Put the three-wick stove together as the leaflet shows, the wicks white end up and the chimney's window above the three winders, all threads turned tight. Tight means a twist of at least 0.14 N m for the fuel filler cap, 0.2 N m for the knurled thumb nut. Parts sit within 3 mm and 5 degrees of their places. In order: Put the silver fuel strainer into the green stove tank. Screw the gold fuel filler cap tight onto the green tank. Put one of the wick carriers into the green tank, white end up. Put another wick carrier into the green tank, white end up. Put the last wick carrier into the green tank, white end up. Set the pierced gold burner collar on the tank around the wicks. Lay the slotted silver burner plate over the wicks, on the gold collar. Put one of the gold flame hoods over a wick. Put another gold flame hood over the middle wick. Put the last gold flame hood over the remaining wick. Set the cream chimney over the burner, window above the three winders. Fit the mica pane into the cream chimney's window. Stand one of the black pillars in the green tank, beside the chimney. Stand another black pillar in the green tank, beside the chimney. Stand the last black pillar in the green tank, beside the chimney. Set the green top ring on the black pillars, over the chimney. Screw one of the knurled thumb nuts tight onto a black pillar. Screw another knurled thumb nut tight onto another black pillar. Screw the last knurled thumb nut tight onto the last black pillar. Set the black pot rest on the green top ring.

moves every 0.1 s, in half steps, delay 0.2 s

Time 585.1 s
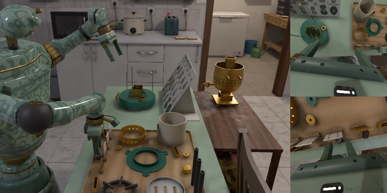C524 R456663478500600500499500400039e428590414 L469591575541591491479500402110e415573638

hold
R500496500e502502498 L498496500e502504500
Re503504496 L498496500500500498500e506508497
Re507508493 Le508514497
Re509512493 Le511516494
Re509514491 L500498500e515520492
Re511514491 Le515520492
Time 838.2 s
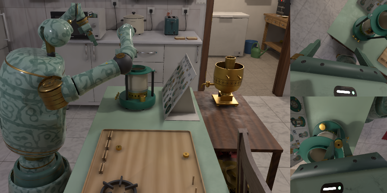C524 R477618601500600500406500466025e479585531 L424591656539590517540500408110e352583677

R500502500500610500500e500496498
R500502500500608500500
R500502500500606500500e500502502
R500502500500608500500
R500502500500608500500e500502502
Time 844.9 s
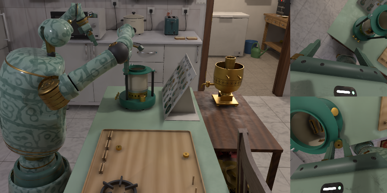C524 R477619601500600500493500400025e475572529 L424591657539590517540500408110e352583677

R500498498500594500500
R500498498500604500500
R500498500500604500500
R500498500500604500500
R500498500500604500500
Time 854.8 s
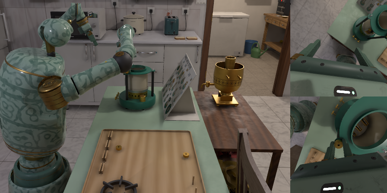C524 R477619601499600500576500565025e478583531 L424591656539590517540500408110e352583677

R500498500500608500500
R500498500500608500500
R500498500500608500500
R498498500500604500500e501526508
R498498500500568500500
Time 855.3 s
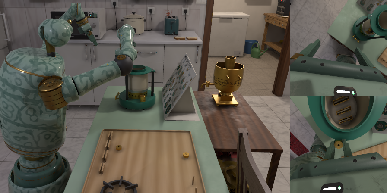C524 R477619601499600500595501468025e479587532 L424591656539590517540500408110e352583677

R498498500502524500500
R498498500502504500500
hold
R498498500500500500510
hold
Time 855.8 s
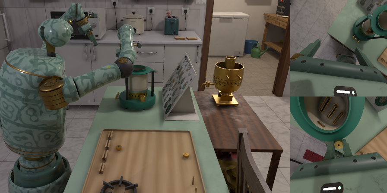C524 R477619601500600500574500433025e479591533 L424591656539590517540500408110e352583677

hold
hold
R500500498500494502500
R500500498500460500500
R500500498500420500500
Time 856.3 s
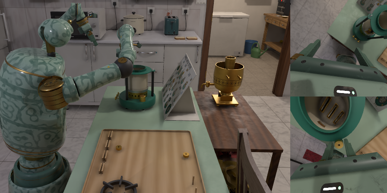C524 R477619601500600500575501434035e479591533 L424591656539591517540500408110e352583677

R500498500500400500500
R500498500500398500500
R498498498502398500500
R498498498502396500500
R500498498500396500500
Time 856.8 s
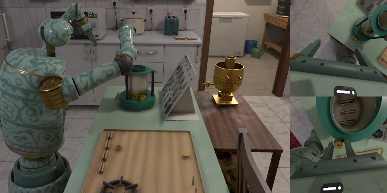C524 R477619601499600500600501497035e479587532 L424591656539590517540500408110e352583677

R500498500500396500500
R500498500500398500500e498492496
R500500498500396500500
R498500498500396500500
R498498500502398500500
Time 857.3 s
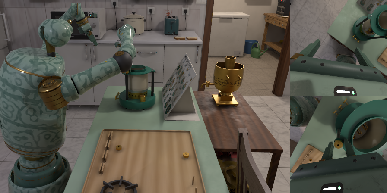C524 R477619601499600500550500587035e478583530 L424591656539590517540500408110e352583677

R500498500502398500500
R500498498500396498500
R500498498500396498500
R498498500500398500500
R500498500500398502500
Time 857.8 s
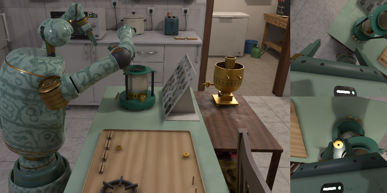C524 R477619601500600500456500590035e477579530 L424591656539591517540500408110e352583677

R500500498500396500500
R500498498502396500500e500496498
R498498498502396500500
R498500500500396500500
R500498500500396500500
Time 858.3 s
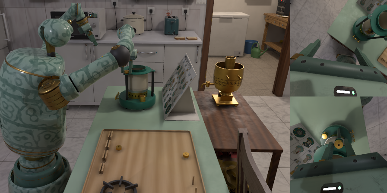C524 R477619601499600500401499514035e476576529 L424591656539590517540500408110e352583677

R500498500500396500500
R500498498500396500500
R498498498500398500500
R498498500500396500500
R500498500500396500500
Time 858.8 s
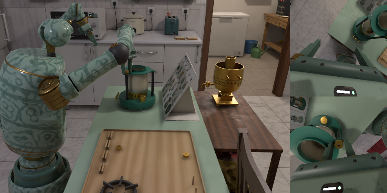C524 R477619601500600500434500425035e475573529 L424591656539590517540500408110e352583677

R500500498500402500500
R500500498500436500500
R500498500500476500500
R498498500
hold
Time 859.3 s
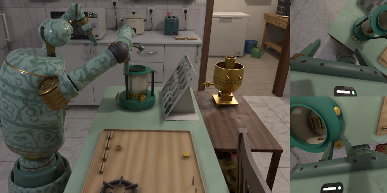C524 R477619601500600500506500400035e474572528 L424591656539590517540500408110e352583677

hold
hold
R500500498500500500466
hold
hold
hold
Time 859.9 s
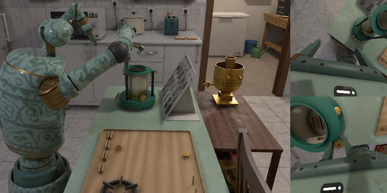C524 R477619601500600500506500400033e474572529 L424591656539590517540500408110e352583677

R500498500500520500500e504510503
R500498500500562500500
R500498500500592500500
R500498500500602500500
R500498500500604500500
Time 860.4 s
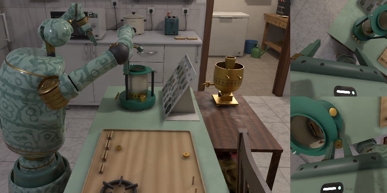C524 R477619601499600500475500403024e475573529 L424591656539590517540500408110e352583677

R500498500500606500500
R500498500500604500500
R500498500500604500500
R500498500500604500500
R500498500500604500500
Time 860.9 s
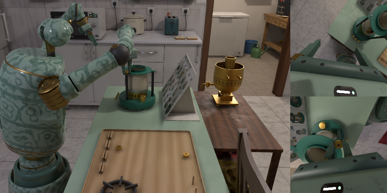C524 R477619601499600500406499466024e476575529 L424591656539590517540500408110e352583677

R500498500500604500500
R500498500500604500500
R500498500500604500500e504514503
R500498500500604500500
R500498500500604500500
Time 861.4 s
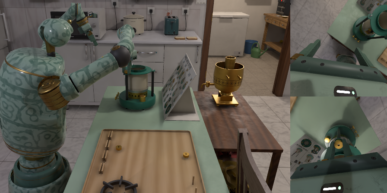C524 R477619601499600500420499560024e477576529 L424591656539590517540500408110e352583677

R500500500500606500500
R500500500500604500500
R500500500500604500500
R500500500500604500500
R500500500500604500500e505520505
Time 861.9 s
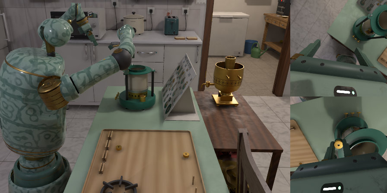C524 R477619601499600501506500600024e478580530 L424591656539590517540500408110e352583677

R500500500500604500500
R500500500500604500500
R500500500500602500500
R500500500500604500500
R500500500500604500500
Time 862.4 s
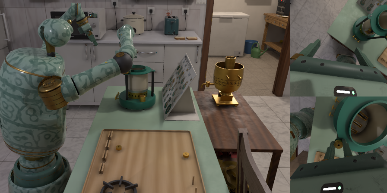C524 R477619601500600501586500550024e479584531 L424591656539590517540500408110e352583677

R500500500500604500500
R498500500500604500500
R498500500500606500500e501526508
R498500500500584502500e501532510
R498500500502542502500
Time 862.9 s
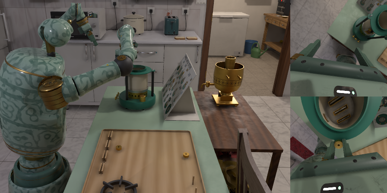C524 R477619601500600500590500456024e479588532 L424591656539590517540500408110e352583677

R498500500502512500500
hold
hold
R498500500500500502510
hold
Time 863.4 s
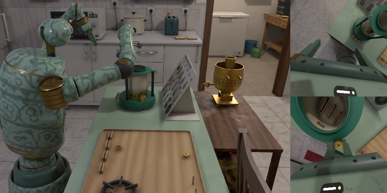C524 R477619601500600501573501431024e479592533 L424591656539590517540500408110e352583677

hold
hold
R500498498500480498500
R500498498500438498500
R500498500500406500500
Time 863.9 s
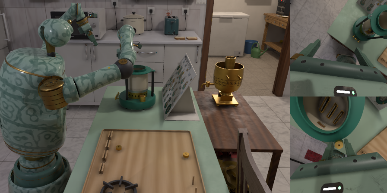C524 R477620601499600501574501433034e479592533 L424591656539591517540500408110e352583677

R500498498500398500500
R500498498500398500500
R500498500500396500500
R498498500500396500500
R498498498502398500500
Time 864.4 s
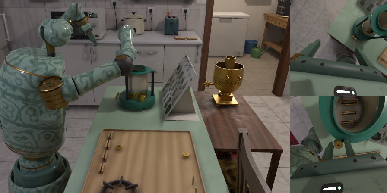C524 R477620601499600500599501514034e479587532 L424591656539590517540500408110e352583677

R500498498500398500500
R500498500500396500500
R498500500500396500500
R500498498500396500500
R500498498500398500500
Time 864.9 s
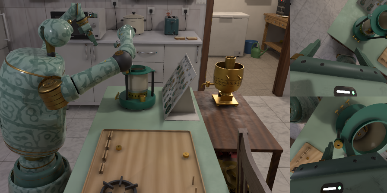C524 R477620601499600500552500585034e478582530 L424591656539590517540500408110e352583677

R500498500502398500500
R498500500502396500500
R500498498500398500500
R500498498500398500500
R498498498500396500500e498494498
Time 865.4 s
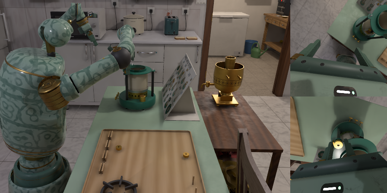C524 R477620601499600500458499591034e477578529 L424591656539590517540500408110e352583677

R500498498500396500500
R500498500500396500500
R500500500500398500500
R498500500500398500500
R498498498500396500500
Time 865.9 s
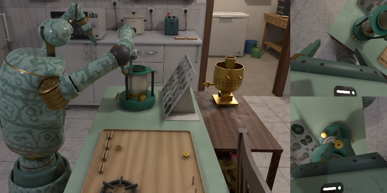C524 R477619601500600500400500505034e476576529 L424591656539590517540500408110e352583677

R500498498502396500500
R500498498500398500500
R500498500500398500500
R498498500500396500500e500500500
R500500500500396500500
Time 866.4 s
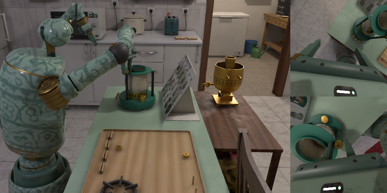C524 R477620601500600500432500426034e475573528 L424591656539590517540500408110e352583677

R500500498500416500500
R500498498500458500500
hold
hold
R498500500500500500466
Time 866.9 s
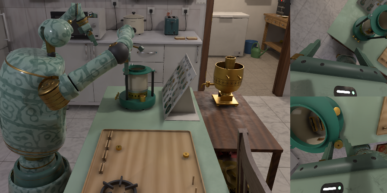C524 R477619601500600501503501400034e475572528 L424591656539590517540500408110e352583677

hold
hold
hold
R498498500500506500500
R498498500500542500500
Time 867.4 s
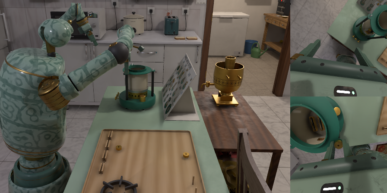C524 R477620601500600501504501400024e475572528 L424591656539590517540500408110e352583677

R498498500500584500500
R498498500500606500500
R498498500500610500500
R498498500500612500500
R498498500500610500500
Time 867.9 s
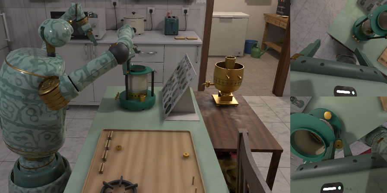C524 R477620601500600500453500412024e475573529 L424591656539590517540500408110e352583677

R498498500500610500500e506514501
R498498500500610500500
R500498500500612500500
R500498502502612500500
R500498502502610500500
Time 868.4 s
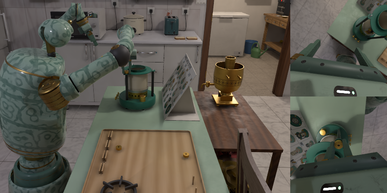C524 R477620601500600500400500506024e476575529 L424591656539591517540500408110e352583677

R500498502500610500500
R500498500500612500500
R500498500500612500500
R500498500500608500500
R500498500500610500500e505516505
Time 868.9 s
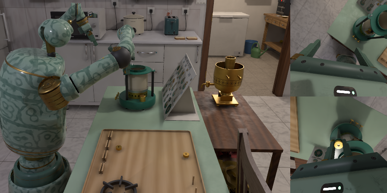C524 R477620601499600500446500584024e477578529 L424591656539590517540500408110e352583677

R500498500500610500500
R500498500500612500500
R500498500500612500500
R500498500500612500500
R500498500500612500500e503520510
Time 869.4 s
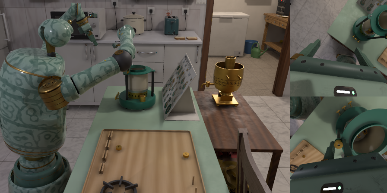C524 R477620601499600500544500590026e478581530 L424591656539590517540500408110e352583677

R498498500500612500500
R498498500500612500500
R500498500500606500500
R500500500500572500500
R500500500500528500500
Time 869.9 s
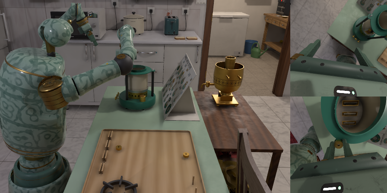C524 R477619601499600501600501498026e479586531 L424591657539591517540500408110e352583677

hold
hold
R498500498500500500511
hold
hold
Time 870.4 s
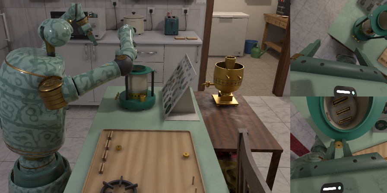C524 R477619601500600501597501476023e479587532 L424591656539590517540500408110e352583677

hold
hold
R500498500
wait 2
R498486498
R500472498500498500500
R503458494500492500500
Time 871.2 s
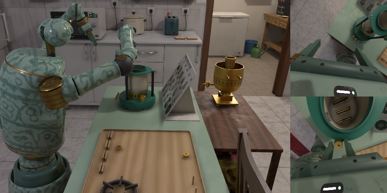C524 R477619601499600501597501476035e479587532 L424591656539590517540500408110e352583677

R508452485500484500500
R527464456500476500500
R545484428500468500500
R553510412500464500500
R551530413500464500500
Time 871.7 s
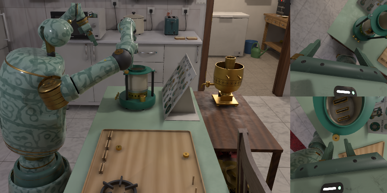C524 R480610596499600501599501487035e479580528 L424591657539590517540500408110e352583677

R549540415498464500500
R551542415498464500500
R551542415498464500500e521532417
R551544413498464500500
R551542415500464500500
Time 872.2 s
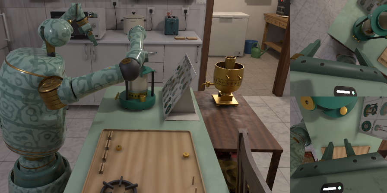C524 R494617573500600501598500521035e488584504 L424591657539590516540500408110e352583677

R550542417500464500500
R550542417498464500500
R549542415498464498500
R551542415500464498500
R549542415500464500500
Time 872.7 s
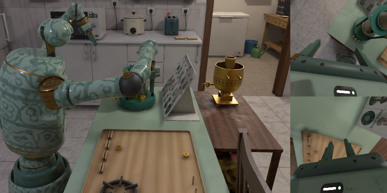C524 R508629550499600501585500553035e490592482 L424591656539590517540500408110e352583677

R550542417500464500500
R550542417500464498500
R550542417498464498500
R551542415498464500500
R552542417500464500500
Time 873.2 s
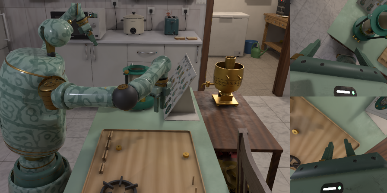C524 R521640529499600501564500577035e487597464 L424591656539590517540500408110e352583677

R551542415500464498500
R550540417500464498500
R550540417500464498500
R550542417500464498500
R550542419500466498500
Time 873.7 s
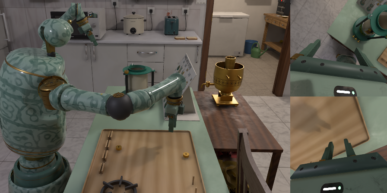C524 R537653504499600501531499595035e483601455 L424591656539590517540500408110e352583677

R542534432500472498500
R532524449500478498500
R517512474500488498500
hold
R500498500
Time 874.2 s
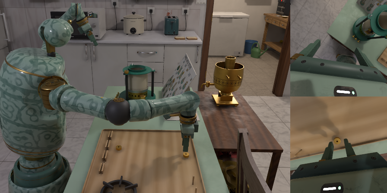C524 R548663485500600501503499600035e482605454 L424591656539590517540500408110e352583677

hold
R500500500500500500506
R500508502
R500516502
R500522502
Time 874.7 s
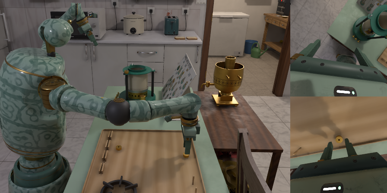C524 R549664484500600501501499600040e482605454 L424591656539590517540500408110e352583677

R498524500
R498526500
R500522500
R500514500
hold
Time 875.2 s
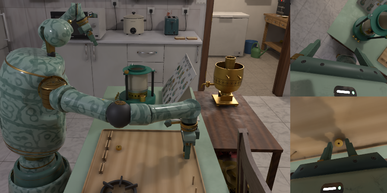C524 R549671484500600501502499600041e483608455 L424591656539590517540500408110e352583677

hold
hold
R498498498498500500460
hold
R498498500500500500500
hold
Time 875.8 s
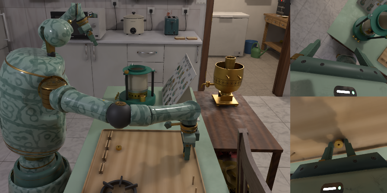C524 R549672484500600501501499600035e483608455 L424591656539590517540500408110e352583677

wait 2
R498484502500496500500
R497466508500490500500
R489456524500478500500
R481454539500468500500
R478456549500462500500
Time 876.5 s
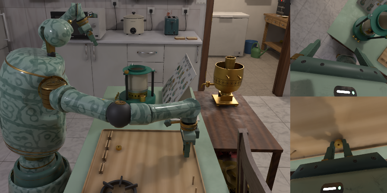C524 R549670484500600501499499600025e483607455 L425591656539591517540500408110e352583677

R477458553500462500500
R473460556500462500500
R473464558500462502500
R475466558500462502500
R473466558500462500500
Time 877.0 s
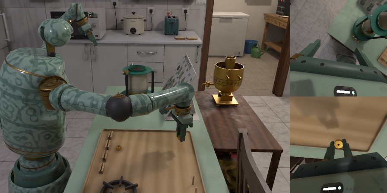C524 R543657498501600500465500593025e483601456 L424591656539591517540500408110e352583677

R473466556500462500500
R473466558500462502500
R473466558500462502500
R473466558502464500500
R473466558502462500500
